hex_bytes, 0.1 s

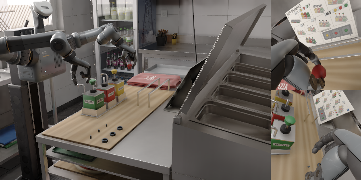R -265 408 1411, -3 100 -2, 88 3 48, 28, tips 16 16 124, 26 77 125, 6 44 75, -13 40 67. L -42 419 1797, -1 100 1, -100 -1 -10, 16, tips 16 -24 124, 25 -68 125, 6 -45 63, -13 -42 57. Base. Camera 649, -1 31 95, 100 2 0

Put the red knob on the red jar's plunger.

800800800800800800B608008008008008008008008008008008008008C28D47D58147F78D3FDA800800800800800800800800800800800800800800800
